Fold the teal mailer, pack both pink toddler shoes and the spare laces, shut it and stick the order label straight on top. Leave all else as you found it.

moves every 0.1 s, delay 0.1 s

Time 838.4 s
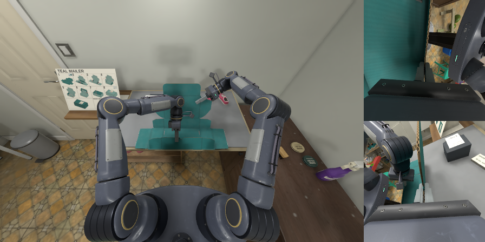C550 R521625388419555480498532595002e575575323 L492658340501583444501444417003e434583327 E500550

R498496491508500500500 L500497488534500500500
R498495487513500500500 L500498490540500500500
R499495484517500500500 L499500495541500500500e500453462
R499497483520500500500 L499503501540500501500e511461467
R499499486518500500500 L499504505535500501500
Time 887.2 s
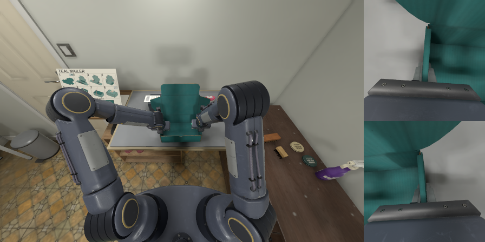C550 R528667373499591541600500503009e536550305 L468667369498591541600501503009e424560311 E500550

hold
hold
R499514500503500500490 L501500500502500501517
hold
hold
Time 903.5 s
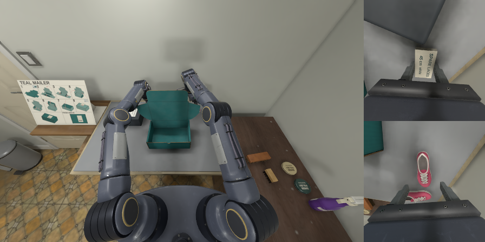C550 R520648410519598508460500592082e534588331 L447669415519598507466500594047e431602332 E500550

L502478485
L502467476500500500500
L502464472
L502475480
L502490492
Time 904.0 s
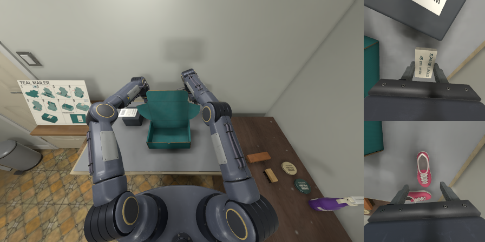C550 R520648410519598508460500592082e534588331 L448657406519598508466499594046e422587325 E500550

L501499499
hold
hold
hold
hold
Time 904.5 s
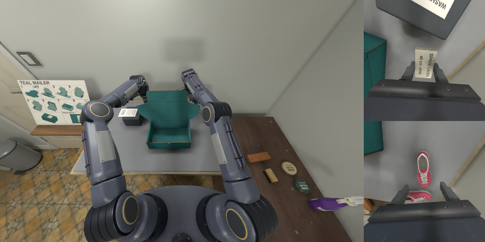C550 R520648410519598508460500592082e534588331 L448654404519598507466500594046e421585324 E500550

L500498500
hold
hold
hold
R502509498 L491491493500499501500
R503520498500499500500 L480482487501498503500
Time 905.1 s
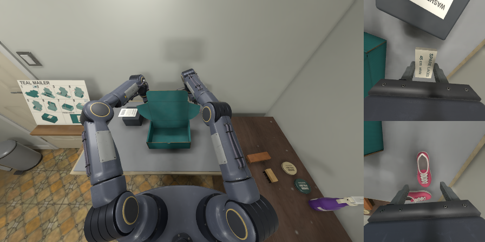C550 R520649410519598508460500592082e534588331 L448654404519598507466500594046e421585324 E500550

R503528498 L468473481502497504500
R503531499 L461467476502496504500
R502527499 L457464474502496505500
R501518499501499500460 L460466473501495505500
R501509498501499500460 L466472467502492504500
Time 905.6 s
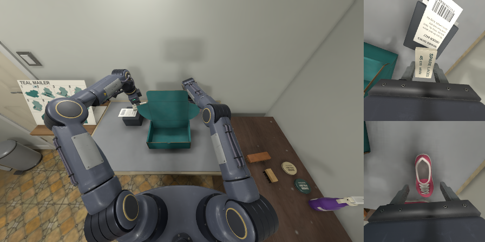C550 R521663410519598508459501591082e535592332 L429638393511599512460493592046e411571311 E500550

R501502498500500501460 L474481461505488503500e490465456
L485491453507483502500e495460447
R501499499500500500460 L495499445509479501500
R501499499501500500471 L500505440510477500500
R502498497 L503507440510476499500
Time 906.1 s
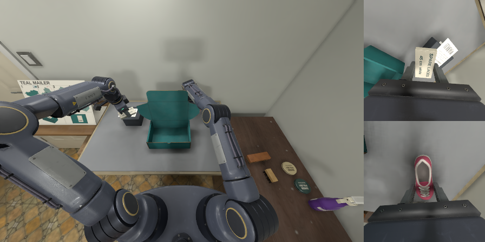C550 R521665410519598508459500591047e535592333 L419632369501597526436481574046e407551284 E500550

R503489492 L510508447508477499500
R504479486500500500500 L520508457505478498500
R506468478 L534507474502480496500
R507463474 L547507490499482495500
R506475482 L555507501497484494500
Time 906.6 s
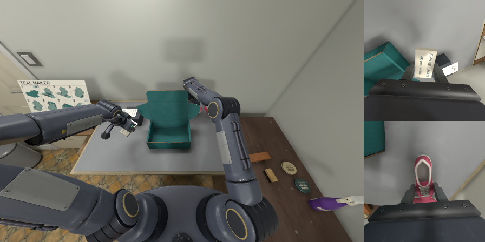C550 R523655404519598509459499591046e539580329 L430637348492593535411477540046e417539264 E500550

R502491493 L559508505496485493500
L559507507496485493500
L560507507496485493500
L560507506496485493500
L557509506496486493500
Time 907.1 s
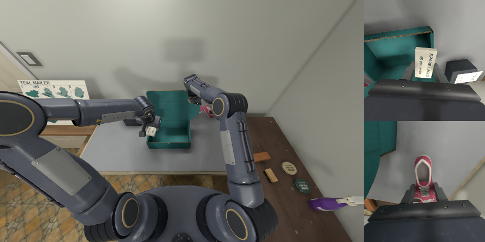C550 R524651401519598508459500591046e541573325 L462641352495597526401491514046e420543283 E500550

L548516505497488494500
L536524504498491495500
L522534502499494497500
L509539500
L502538499
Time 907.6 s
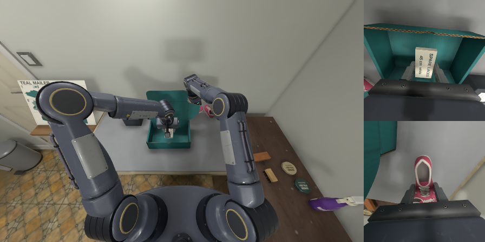C550 R524651401519598509459500591046e541572325 L481654355498598520400499497046e431550302 E500550

L500532499
L500522498
L500513498500500499516
L500505499
hold
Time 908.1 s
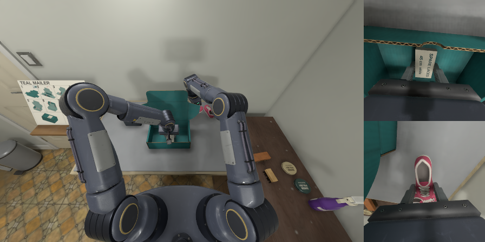C550 R524651401519598509459500591046e541572325 L482668355499598520400500497046e435556310 E500550

hold
hold
hold
L500497499
L500485499
L500471499501500500495
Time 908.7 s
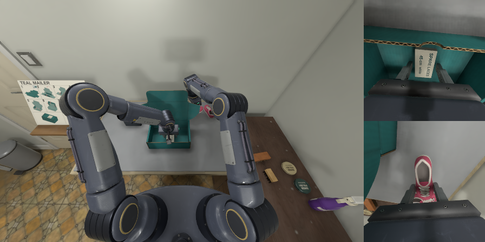C550 R524651401519598509459500591046e541572325 L482667355500598520400500497062e435556310 E500550

L498459500503502500500
L495454500505506499487
L489460501511512498500
L483473503516519497478
L477486506523526495500
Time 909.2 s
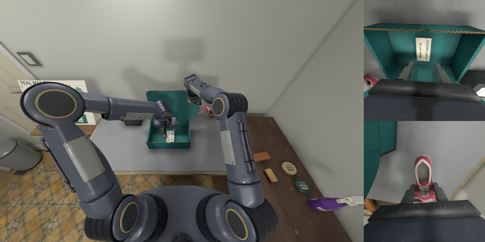C550 R524651401519598508459500591046e541572325 L479648355503596529400501506049e428547296 E500550

L474494506525529494500
L480495502519524495500
R501499499 L487492500512517497500
L490491501509513497500
L491492501508512498500
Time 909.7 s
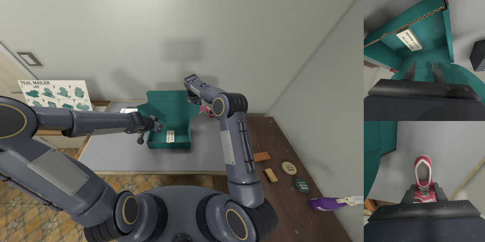C550 R524651401519598509459500591046e541573325 L468643358529579554412499548040e416543280 E500550

L490491501507512498500
L492486500504511499500
L491482500502510499500
L492479499502511499500
L493479499502511499500
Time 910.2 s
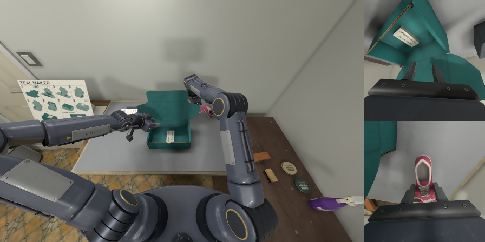C550 R524651401519598509459500591046e541573325 L464637358541573555423496564040e397554273 E500550

L492473500501513500500
L488459502499517500500e474533498
L482451505497521499500e478535508
L476452510497525498500e482542525
L472461517498527496500e490544540
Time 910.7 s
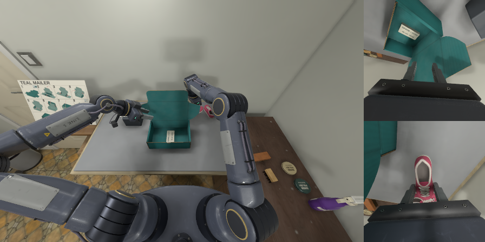C550 R524651401519598509459500591046e541573325 L458621359555572543442496581040e382571270 E500550

L470472523499526495500e500544551
L470479526499524494500e511539557
L473485524498521494500e520526555
L480490519498517496500
L490494511499510498500
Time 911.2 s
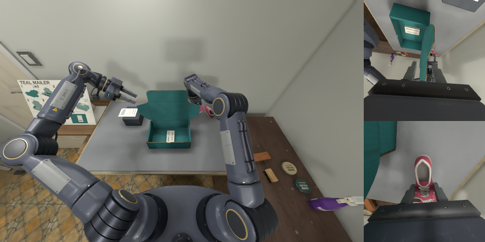C550 R524651401519598509459500591046e541572325 L441603370574566511484502599040e383591293 E500550

hold
L502500499
hold
L502500500500500501500
hold
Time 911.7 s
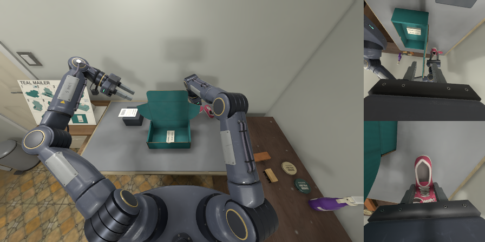C550 R524651401519598509459500591046e541572325 L436602374577564500497503600040e387592300 E500550

hold
R501499500
hold
hold
hold
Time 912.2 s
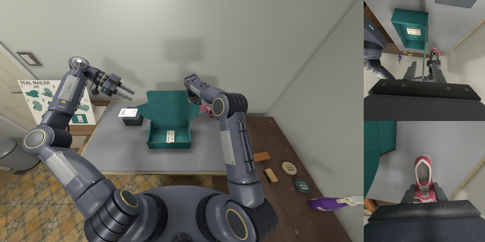C550 R524651401519598508459500591046e541573325 L436602374577564500497503600040e387592301 E500550

R512490498500499500500
R524478497499497500500
R535467495498496500500
R542461494497495500500
R543461490498494500500
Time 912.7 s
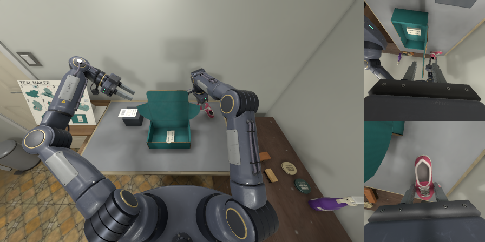C550 R535641400519598508455502589046e547568323 L436602374577564500497503600040e387592300 E500550

R536467483499492500500
R522478469501490500500
R508490455504487500500e518460457
R496498445506485499500e516460450
R491502439507484499500e517466448
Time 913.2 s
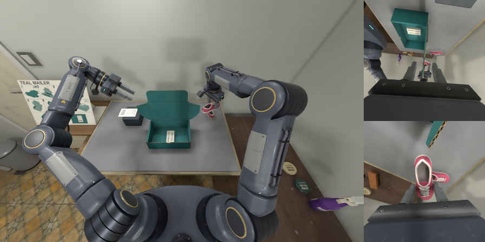C550 R547629385517598514439499579046e560551308 L436602374577564500497503600040e387592301 E500550

R489505437506483499500e517472448
R490506439506483499500 L501499499
R487506441506483500500
R483506447505484500500
R472506464502485499500
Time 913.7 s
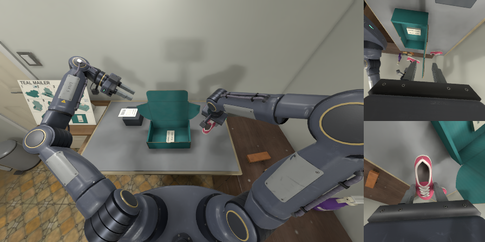C550 R541632353511594532417491555046e570536280 L436602374577564500497503600040e387592301 E500550

R460506481499486499500
R449506497497487499500
R443506506496487499500
R439506510496487499500
R438505510496487499500
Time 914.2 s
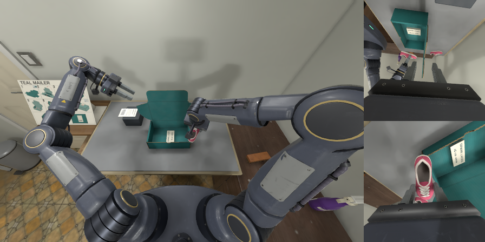C550 R515635348505595531405495532046e563537283 L436602374577564500497503600040e387592301 E500550

R439505510496487499500
R439505510496486499500
R440505510497486499500
R442507510497487500500
R450514508497490500500
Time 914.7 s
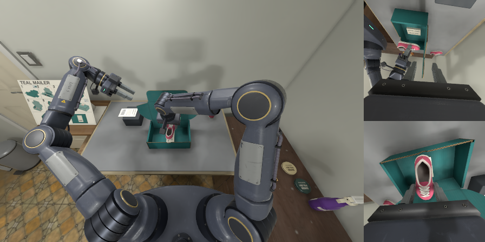C550 R482639353501597524400499508046e543545300 L436602374577564500497503600040e387592301 E500550

R462522506498492500500
R477532504499495500500
R490539501500497500500
R499539500e485515509
R502533499
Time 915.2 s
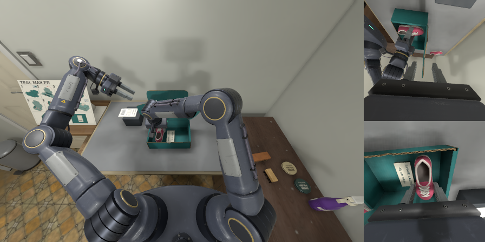C550 R467655356500598521400500496046e528558311 L437602374577564500497503600040e387592301 E500550

R501523498
R501513499500500501519
R502506499
R502501499
hold
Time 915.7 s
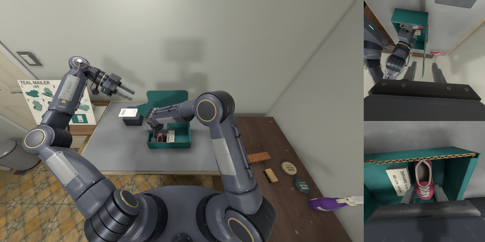C550 R467664356499598521400500496052e525562313 L437602374577564500497503600040e387592301 E500550

hold
hold
R501497499
R501485499
R502470499500501500505
R506458498500503500500
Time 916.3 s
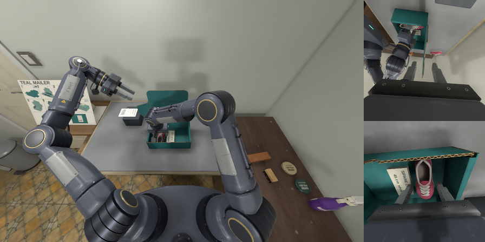C550 R467663356499598521400500496065e526561312 L437602374577564500497503600040e387592301 E500550

R512453498500507501500
R524460497500515503500
R536473495500522505509
R549485493499530506500
R558494492499536507500
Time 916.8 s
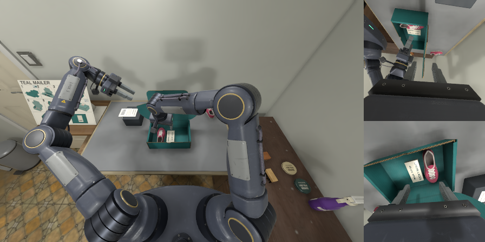C550 R477642355499598521402495518077e537550305 L437602374577564500497503600040e387592301 E500550

R561499492499538508500
R562499492499538508505
R563499491499538508500
R563500492499539508500
R559500495499538508500
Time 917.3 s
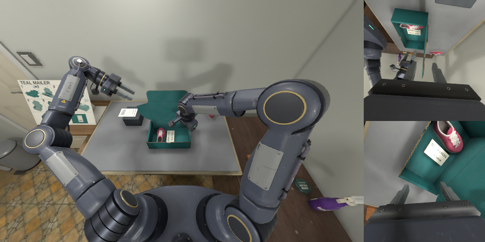C550 R506640352499598520433484573082e556540292 L436602374577564500497503600040e387592301 E500550

R556501500499538508500
R549503512499537508500
R541505525499537507500
R530507539499536507500e492510524
R522509550499534507500
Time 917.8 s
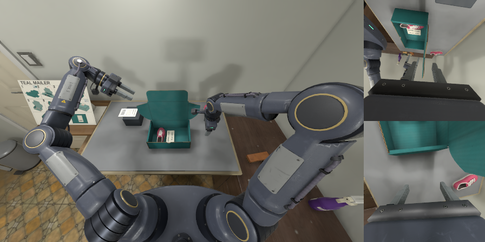C550 R535641355497598520500480598082e566539287 L436602374577564500497503600040e387592301 E500550

R518510557500534507500
R518511558500534507500
R517510558500534507500
R515509557500534507500 L501499498
R512506558500536508500
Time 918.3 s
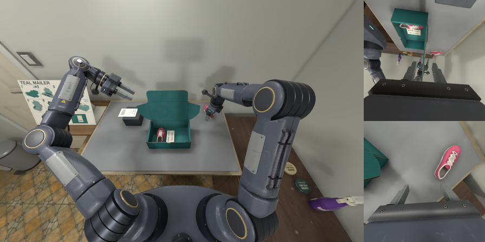C550 R547647386497598519567488573082e559551307 L436602374577564500497503600040e387592301 E500550

R510503555500537508500
R505499544500533507500
R501497532500526505500
R500497517501515503500
R500498504501505501500
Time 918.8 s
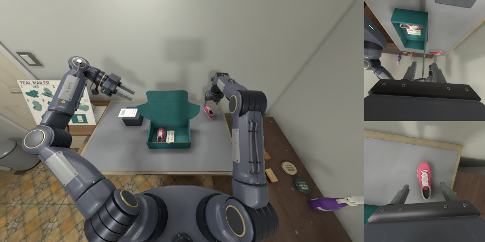C550 R550649411496598520597499524082e553571325 L436602374577564500497503600040e387592300 E500550

hold
hold
R501510499500497500500
R502521498500495500500
R502530497500494500500
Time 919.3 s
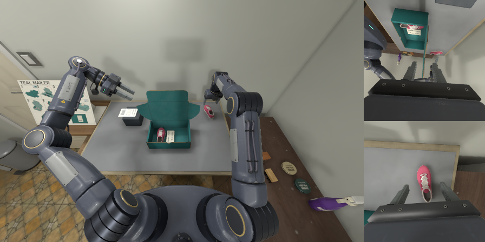C550 R550650414496598520599500517082e553572326 L436602374577564500497503600040e387592301 E500550

R502532497501495500500
R501527498501497500500
R501517499
R501508499
R501503498
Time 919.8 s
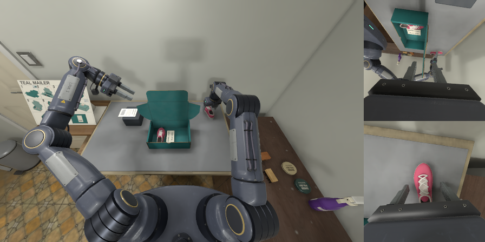C550 R551664414495598521597500524082e555577328 L436602374577564500497503600040e387592300 E500550

hold
R500499499500500500460
R500499499500500500460
R500499499500500500460
hold
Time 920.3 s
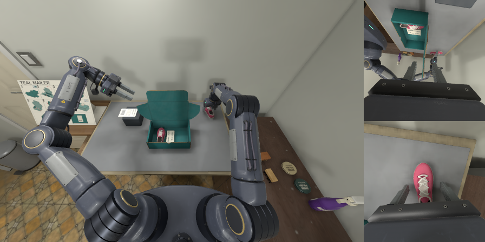C550 R551665413495598521597500524082e555577329 L436602374577564500497503600040e387592300 E500550

hold
R501499499500500500460
R501499499500500500474
hold
hold
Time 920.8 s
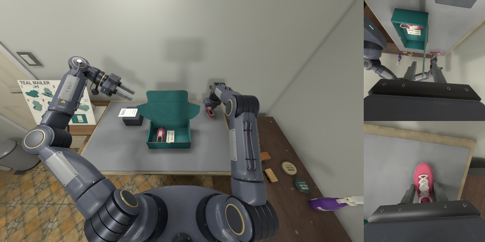C550 R551665414495598520597500524047e554578329 L436602374577564500497503600040e387592300 E500550

hold
R501498497
R501489492
R500479485
R500468477
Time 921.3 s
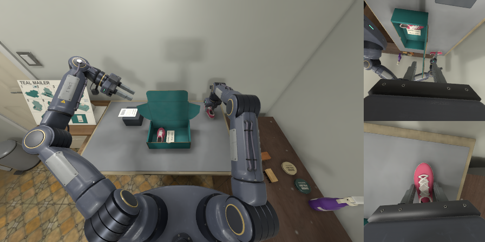C550 R551664412495598520597500524047e555575327 L436602374577564500497503600040e387592300 E500550

R500464473
R500474481
hold
hold
hold
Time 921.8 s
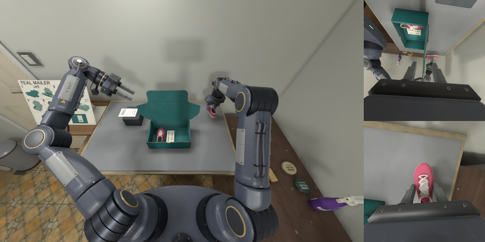C550 R550651404495598521597500524047e556562319 L436602374577564500497503600040e387592301 E500550

R502488489
R502478477500501500500
R499472464500503500500
R494476454500503500500
R487483446500503500500
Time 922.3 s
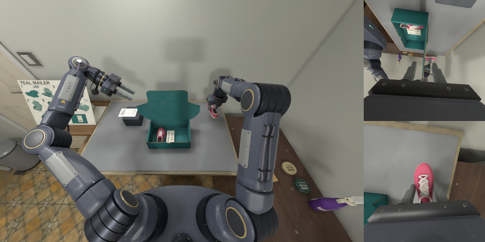C550 R550644395496598521598500522047e557554311 L436602374577564500497503600040e387592300 E500550

R481493443499503500500e494472461
R479498442499503500500
R477499444500504500500
R471499451500504500500
R464500462499504500500
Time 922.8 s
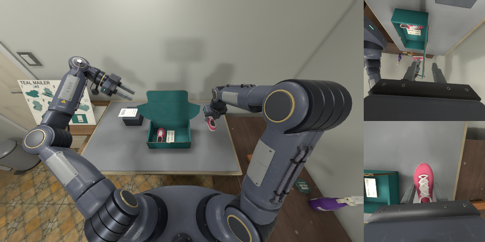C550 R541640366497598522599500516047e556538289 L436602374577564500497504600040e387592301 E500550

R454500480499504500500
R445500493499504500500
R441500501500504500500
R441502503500504501500
R448509503500503501500
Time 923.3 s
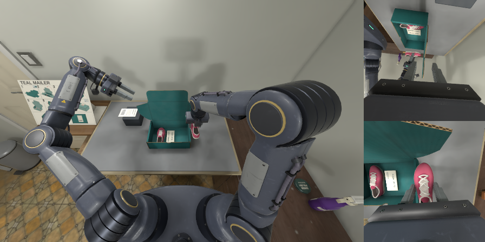C550 R515640356499598521600499508047e542537285 L436602374577564500497503600040e387592301 E500550

R462519502500502501500
R477531501
R490539500501501500500 L502500499
R498539500 L509506499
R501532499500500501500 L518513499500499500490
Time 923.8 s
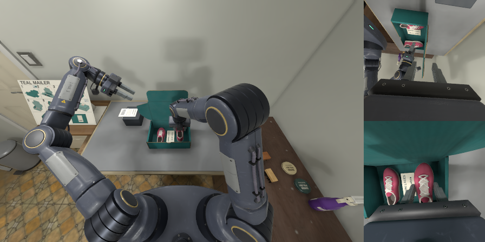C550 R497651357499598521600500504047e526545292 L437602374577564500497503600040e387592301 E500550

R502523499 L527521498
R502514499500500500519 L533526498500500500482
R501505499 L536528499
R501498499 L535527499
R501485499 L531524498
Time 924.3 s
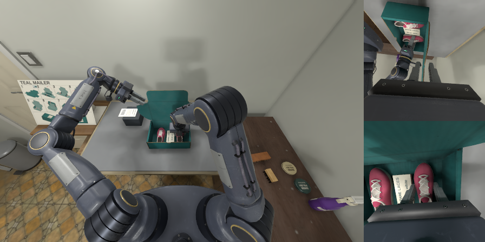C550 R497664357500598521600500503049e522549297 L451614375577564501496504600022e386598302 E500550

R502471499500500501500 L523517498501500500478
R504458498499501502500 L512509498
R510452498496504503500e523483484 L504502499
R520454498492509507500
R530462497488513511500
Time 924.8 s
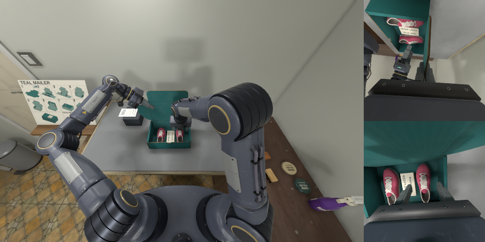C550 R499648357497598518600502501066e530543291 L460622375577564501496503600003e386602303 E500550

R543470496483519515500
R550476495480523519500
R552480496478524520500
R552481500477525521500
R545485509477526522500
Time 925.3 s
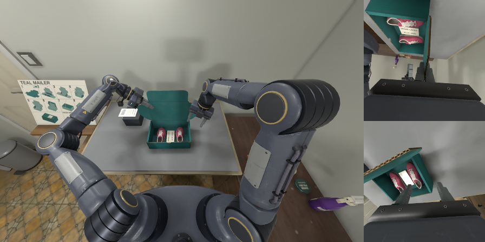C550 R520632355471595493589524462066e554540292 L460621375577564501496503600003e386602304 E500550

R534490519477525521500
R524495533476526521500
R513499544477526521491
R504501549477526522500
R498502547477526522495
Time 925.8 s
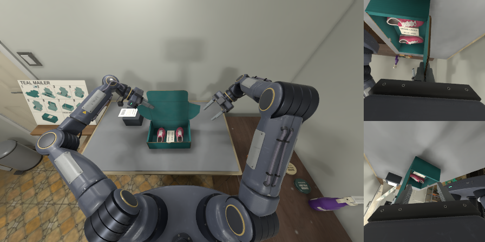C550 R537627369430569480548524416066e567554310 L460622375577564501496503600003e386602303 E500550

R493501539479523519500
R487499531483520516508
R480498522488515512500
R475499514492509508500
R474500507496505504500
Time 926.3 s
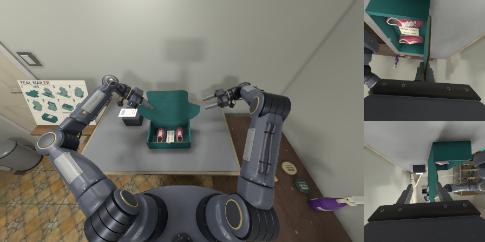C550 R533627388408539492510502400061e572571323 L460621374577564501496503600003e386602303 E500550

R479500503
R488500500e491500502
hold
hold
hold
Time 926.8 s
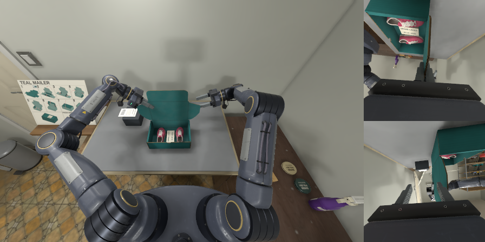C550 R523626391406534496504497400065e568571324 L460621374577564501496503600003e386601303 E500550

R498499490500500500509 L502502499
R494499480499501500500 L502503499
R488498471
R483498468
R475498472500500500496
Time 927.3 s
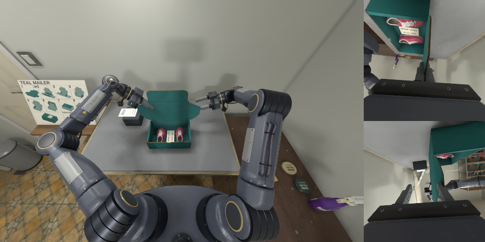C550 R520626384406534497502496400067e568565319 L460621375577564501497503600003e386602303 E500550

R467498478500500500468
R466498489
R469499495500499500460
R476499499500500500460
R483499500500500500460
